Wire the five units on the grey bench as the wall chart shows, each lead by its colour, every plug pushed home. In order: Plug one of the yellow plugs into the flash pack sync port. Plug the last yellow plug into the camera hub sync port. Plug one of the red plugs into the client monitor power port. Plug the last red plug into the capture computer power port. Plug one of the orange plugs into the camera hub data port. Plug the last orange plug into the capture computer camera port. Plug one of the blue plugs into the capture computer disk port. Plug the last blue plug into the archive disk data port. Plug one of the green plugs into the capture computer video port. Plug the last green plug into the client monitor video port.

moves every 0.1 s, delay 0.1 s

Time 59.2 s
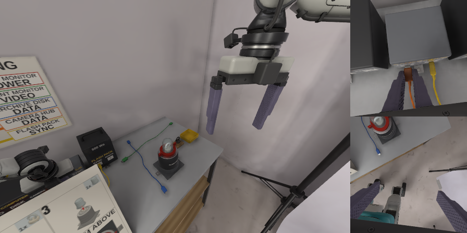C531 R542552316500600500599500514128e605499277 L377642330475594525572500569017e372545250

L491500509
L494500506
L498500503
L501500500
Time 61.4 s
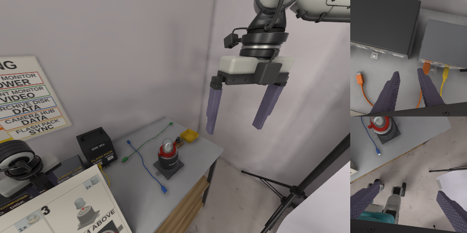C531 R542552316500600500599500514128e605499277 L371631314469595509525499597040e368543240

L481507471499466497500e498499493
L487505479500475498500
L494503488500487499500
hold
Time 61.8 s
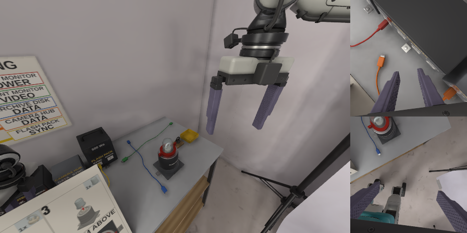C531 R542552316500600500599500514128e605499277 L364634303473596495479499598040e367543237

hold
L500500501
hold
hold
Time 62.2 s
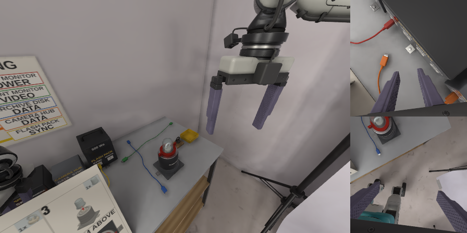C531 R542552316500600500599500514128e605499277 L363634303473596494478500598040e367543237

L496505486500503500500
L492510472500507500500
L488513463500509500500
L488516461500510500500
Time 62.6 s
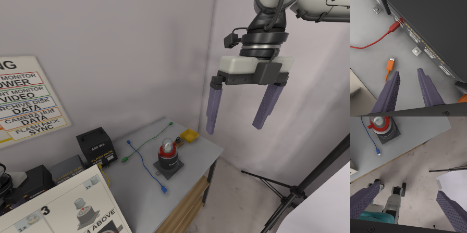C531 R542552316500600500599500514128e605499277 L360637292472596497487500599040e365546226

L491521469500508499500
L494525480499505499500
L496526491
L498524498500501501500
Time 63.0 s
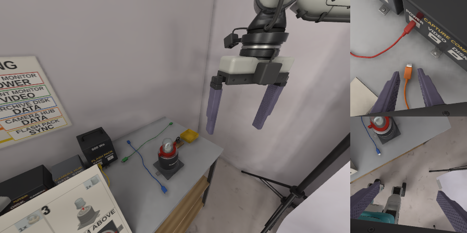C531 R542552316500600500599500514128e605499277 L357647283473596498495500600040e365548218

L499514500
L500504500
hold
hold
L500500500500500500460
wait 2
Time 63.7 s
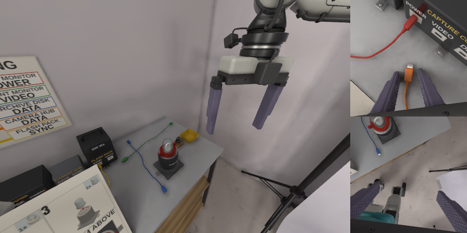C531 R542552316500600500599500514128e605499277 L357651283472596499496500600040e365548219

hold
hold
hold
L500498501
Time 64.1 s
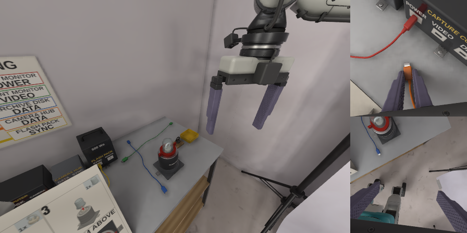C531 R542552316500600500599500514128e605499277 L357651283472596499496500600017e365548219

L500486501
L501474502500502499500
L505473510500510500500
L509478521500519500500
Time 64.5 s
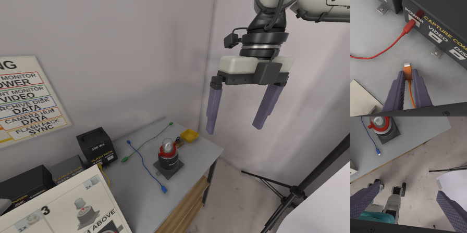C531 R542552316500600500599500514128e605499277 L357643284473596500499500600017e365548216

L511487527500525500500
L513494530500528500500
L514496531500529500500
L514497530500529500500
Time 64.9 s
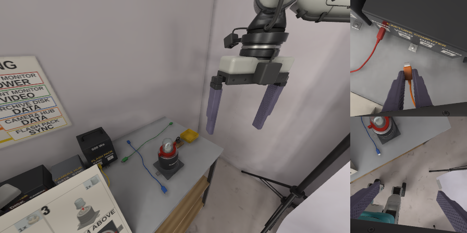C531 R542552316500600500599500514128e605499277 L362638296474596510537500593017e365547221

L513498530501528500500
L510501528501525500500e500497515
L503509521500516500500e501498516
L496516513501506500500e501501514
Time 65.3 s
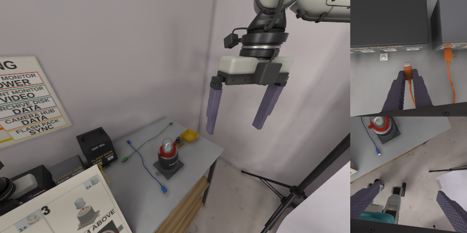C531 R542553315500600500599500514128e605499277 L368639308480596519570500571017e365547228

L496512505e501501507
hold
L500500500500500500500
hold
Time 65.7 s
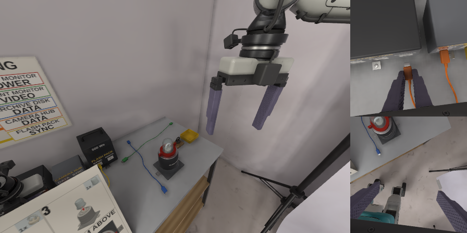C531 R542553316500600500599500514128e605499277 L366643310481596520572500570017e366547230

hold
L498499503
L495499506
L494500506
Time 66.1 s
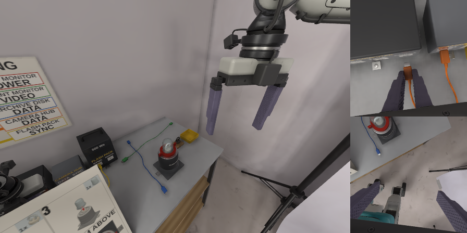C531 R542553316500600500599500514128e605499277 L366643311481596520572500570017e366547231

L495500505
L495500505
L495500505
L495500505
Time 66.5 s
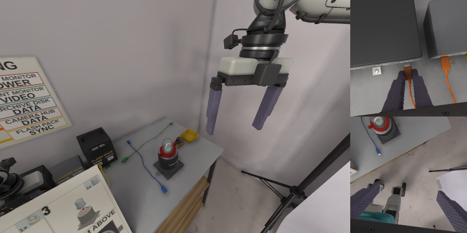C531 R542553316500600500599500514128e605499277 L364643314481596520572500570017e366547233

L493500506
L491500508
L491500509
L492500509
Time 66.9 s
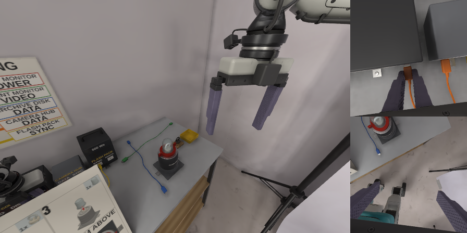C531 R542553316500600500599500514128e605499277 L362643315482597519572500570017e366547235

L494500506
L498500503
L501500499
hold
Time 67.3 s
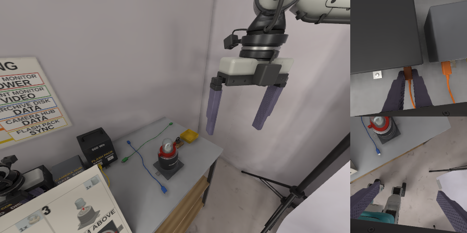C531 R542553316500600500599500514128e605499277 L362643315481596519572500570017e366547234

L502499499
hold
hold
L502499499500500500519
hold
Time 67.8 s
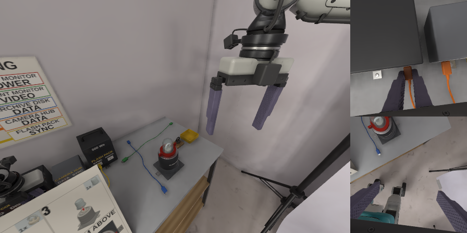C531 R542553315500600500599500514128e605499277 L362643315480596520572500570017e367547233

hold
L501499499
hold
hold
L501493498
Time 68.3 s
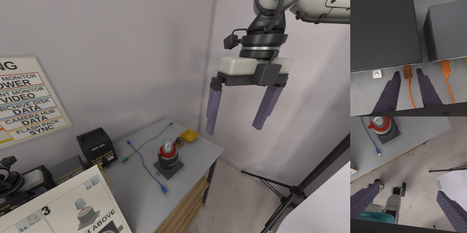C531 R542553316500600500599500514128e605499277 L363643315480596520572500570036e366547233

L504481496
L505467498
L504455503500499500500
L503450512500497500500
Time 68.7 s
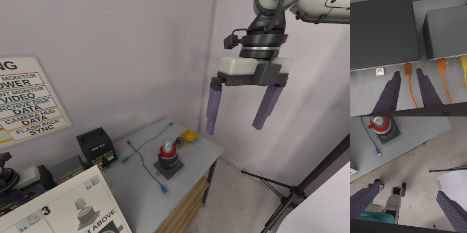C531 R542553316500600500599500514128e605499277 L364632314480596520571500570036e366545229

L502450523500496500500e504484517
L501450530500495500500
L500449532499494501500
L500450532499494501500
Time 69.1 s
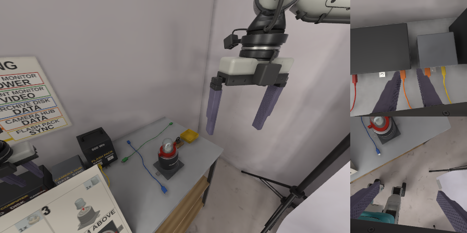C531 R542553316500600500599500514128e605499277 L365609324479596519567500575036e368537239

L500450532500494500500
L500449531501495500500
L500450531501495501500
L500454529500495501500
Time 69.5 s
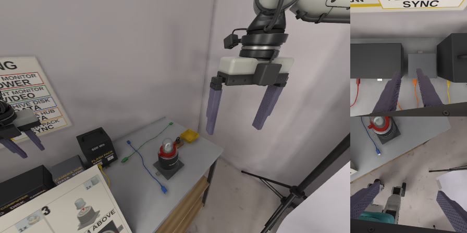C531 R542553316500600500599500514128e605499277 L365590336478596517561500579036e374531250

L501463524500496501500
L500475516501497501500
L499489506
L499498501e502495500
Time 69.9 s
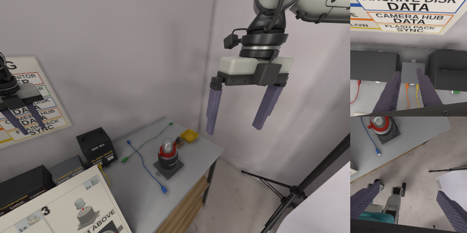C531 R542553315500600500599500514128e605499277 L365573347476596516555500583036e384524262

hold
hold
hold
B500500497
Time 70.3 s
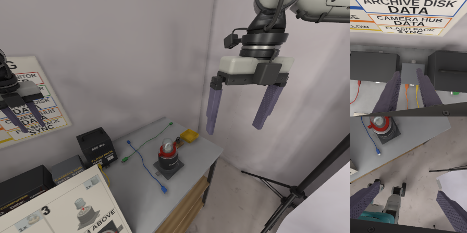C531 R542553316500600500599500514128e605499277 L365572347476596516556500583036e384523262

B500500489
B500500477
L501500501 B500500466
R502500500 L502500501 B500500455
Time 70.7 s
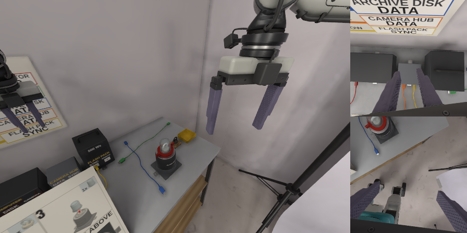C531 R542552316500600500599500514128e606499275 L365572347476596517556500583036e385523264

L502500501 B500500446
B500500438
B500500432
L500500501 B500500427
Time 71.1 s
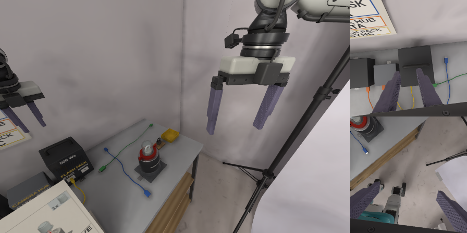C531 R543552315500600500599500514128e607499274 L366572347476596516556500583036e386523266

B500500424
B500500424
B500500426
R500500499 B500500429
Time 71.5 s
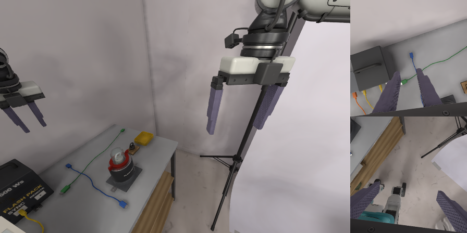C531 R543553315500600500599500514128e607499274 L366573348476596516556500583036e386523266

B500500433
R500500500 B500500440
B500500449
L499500499 B500500459
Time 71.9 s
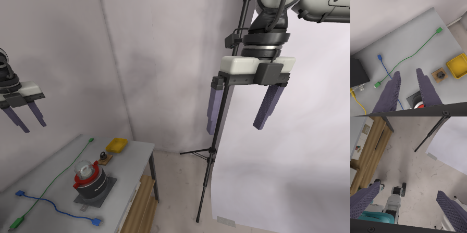C531 R543553315500600500599500514128e607499275 L366572348476596516556500583036e385523265

R499500500 B500500470
L499500499 B500500481
R499500500 L499500499 B501500492
L498500499 B510500499
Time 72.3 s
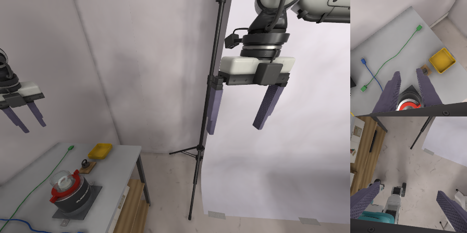C531 R543553315500600500599500514128e605499277 L366572347475596516556500583036e384523263

B524500501
R499501503 B537500500
B541500500
B534500500
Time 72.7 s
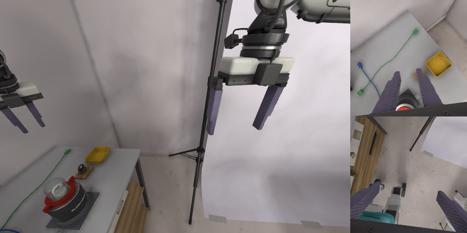C531 R542552316500600500599500514128e605499277 L365572347476595517556499583036e384523262

B518500500
B504500505
L501497496 B497500518
R499499499 L499499498 B497500534
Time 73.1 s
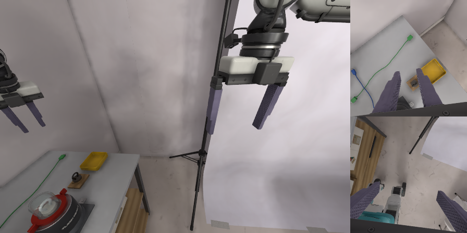C531 R542553315500600500599500514128e604499278 L365572347476596516556500583036e383523261

B499500549
L498501500 B501500559
R499500500 L499500499 B501500565
B500500567
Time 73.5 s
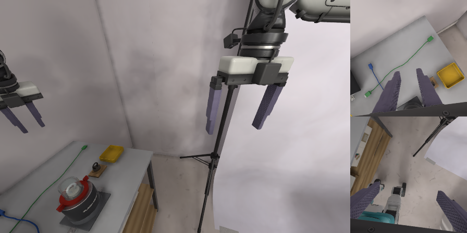C531 R542553316500600500599500514128e603499279 L365572347476596517556500583036e382523258

L500500499 B500500566
B500500559
B500500549
L501500501 B500500535
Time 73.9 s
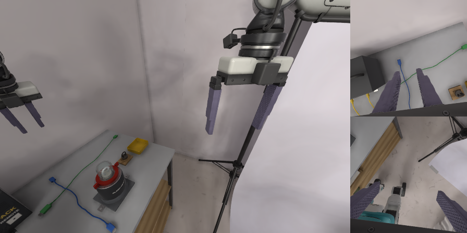C531 R542552316500600500599500514128e604499279 L365573346476596517556499583036e383523259

B500500520
R502500500 L502500501
L502499502
hold
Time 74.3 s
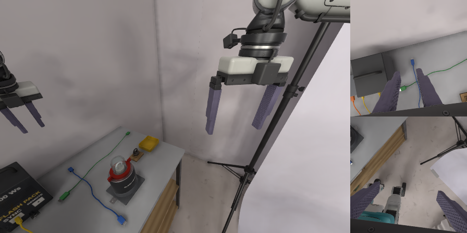C531 R542552316500600500599500514128e605499277 L365572347476596517556499583036e384523262

L500500500
hold
hold
hold
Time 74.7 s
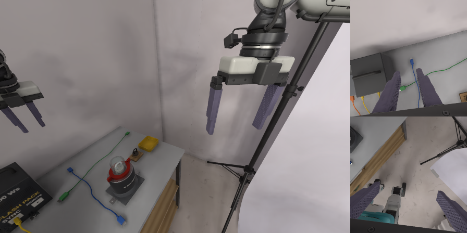C531 R542552316500600500599500514128e605499277 L365572347476596517556500583036e384523262

L503515505500500501496
L505532509
L506544513501499501500
L507549515502499502500
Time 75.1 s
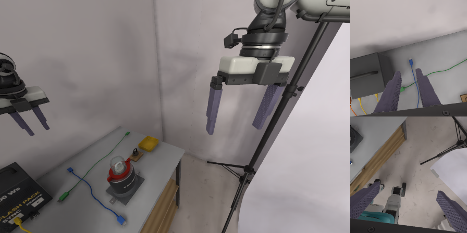C531 R542552316500600500599500514128e605499277 L366579349475595516556500583032e384526264

L508552515501499502500
L508552515501499502500
L508552516502499502500
L508552516
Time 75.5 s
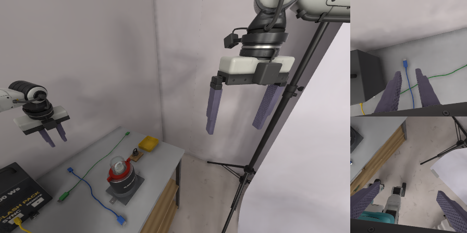C531 R542552316500600500599500514128e605499277 L370605356471594518554501584032e387537270

L508552516502499502500
L508550515
L507542513501500502500
L505531510
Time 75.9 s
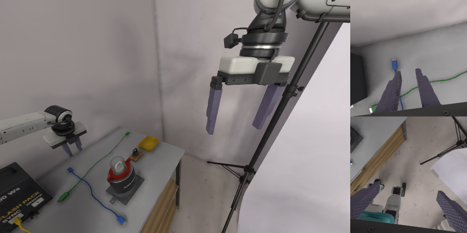C531 R542552316500600500599500514128e605499277 L374627363469593519553501585032e395548278

L503517505
L501505502501500500500
hold
hold
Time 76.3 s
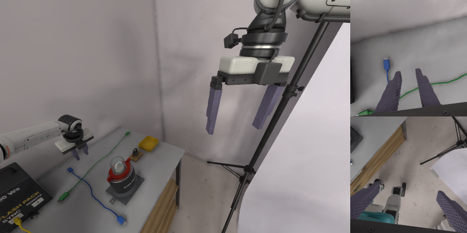C531 R542552316500600500599500514128e605499277 L375634365468593519553500585032e397551279

L488505493
L475510486
L467514481
L467517481
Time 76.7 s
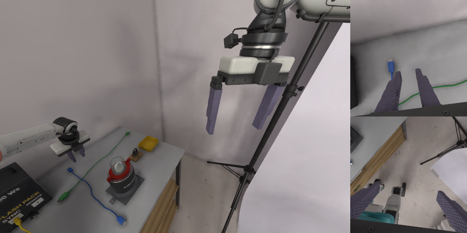C531 R542552316500600500599500514128e605499277 L368636361468593520553500585032e392553275

L475521486
L485525492
L493525498
L497522500
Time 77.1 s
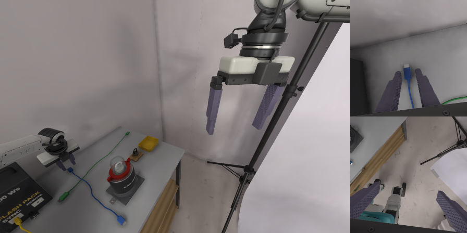C531 R542552316500600500599500514128e605499277 L358646356468593519553500585032e391558273

L500513500
L500504500
hold
L500500500
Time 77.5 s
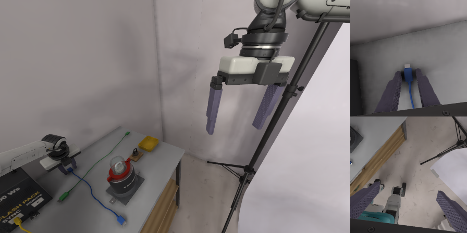C531 R542552316500600500599500514128e605499277 L358651356468593520553500585032e392561274

L500500500500500500468
hold
L500500500
hold
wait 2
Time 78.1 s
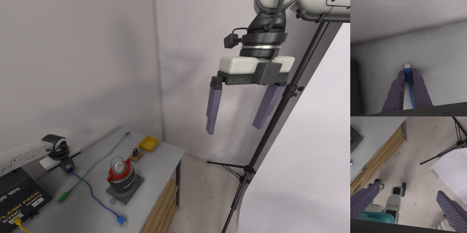C531 R542552316500600500599500514128e605499277 L358651356468593520553500585017e392561274

L500497500
L500481500e493484495
L500463498
L501449495500499501500
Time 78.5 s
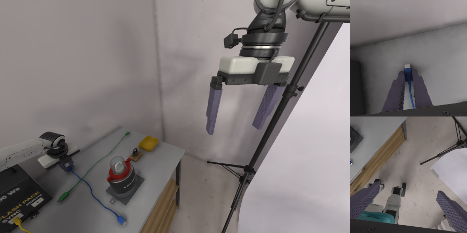C531 R542552316500600500599500514128e605499277 L358643356468593520553500585017e389555272

L502442492501498502500
L502440491501498502500
L502439491500498502500
L502439492500498502500
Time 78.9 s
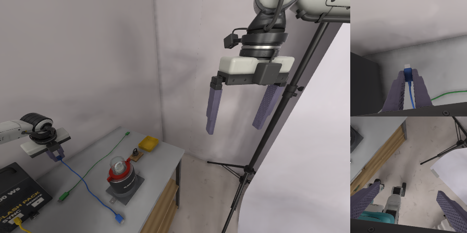C531 R542552316500600500599500514128e605499277 L359616352464591521551500586017e381541264

L502439492501498502500
L502439492501498502500e497474488
L502439492500498501500e501473492
L502439491500498502500
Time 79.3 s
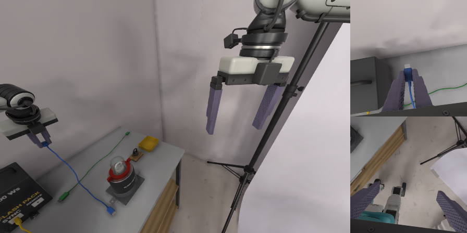C531 R542553316500600500599500514128e605499277 L360590349461590522548500588017e380530259

L502440492501498502500
L501448493501498502500
L501459495
L501478497
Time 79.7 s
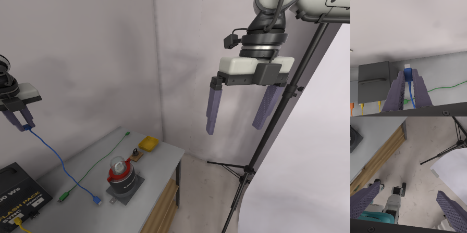C531 R542553316500600500599500514128e605499277 L360567346459588522546500589017e381522257

L501493499
hold
hold
hold
